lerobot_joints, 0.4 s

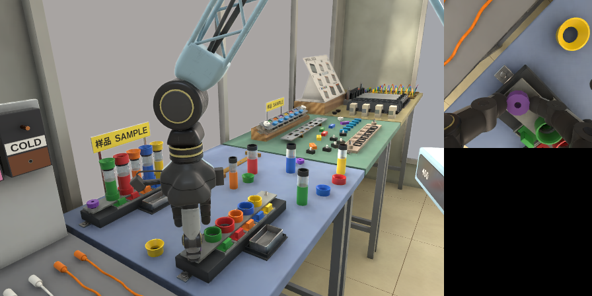R joints -21 32 -8 115 7 34 78, 631 154 61, 0 0 -100, 36 -93 0, 24, tips 0 -25 175, 30 95 176, 0 22 178, -30 94 176. Torso joints 505. Base. Camera 428 648 426, 25 -92 -31, -97 -25 -4
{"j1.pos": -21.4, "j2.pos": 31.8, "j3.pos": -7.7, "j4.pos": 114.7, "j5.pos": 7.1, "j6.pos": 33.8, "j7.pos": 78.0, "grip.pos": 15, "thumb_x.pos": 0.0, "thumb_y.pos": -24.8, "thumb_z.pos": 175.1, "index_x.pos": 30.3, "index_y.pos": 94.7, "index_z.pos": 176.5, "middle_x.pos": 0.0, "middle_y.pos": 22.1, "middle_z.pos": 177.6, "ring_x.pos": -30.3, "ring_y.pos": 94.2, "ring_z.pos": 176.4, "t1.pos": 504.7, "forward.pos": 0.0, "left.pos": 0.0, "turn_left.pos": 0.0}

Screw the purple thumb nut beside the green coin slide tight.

{"j1.pos": -21.6, "j2.pos": 31.7, "j3.pos": -7.9, "j4.pos": 114.7, "j5.pos": 7.2, "j6.pos": 33.9, "j7.pos": 78.5, "grip.pos": 18, "thumb_x.pos": 0.0, "thumb_y.pos": -27.3, "thumb_z.pos": 175.4, "index_x.pos": 30.3, "index_y.pos": 94.6, "index_z.pos": 176.6, "middle_x.pos": 0.0, "middle_y.pos": 24.4, "middle_z.pos": 178.1, "ring_x.pos": -30.3, "ring_y.pos": 94.3, "ring_z.pos": 176.3, "t1.pos": 504.7, "forward.pos": 0.1, "left.pos": 0.0, "turn_left.pos": 0.0}
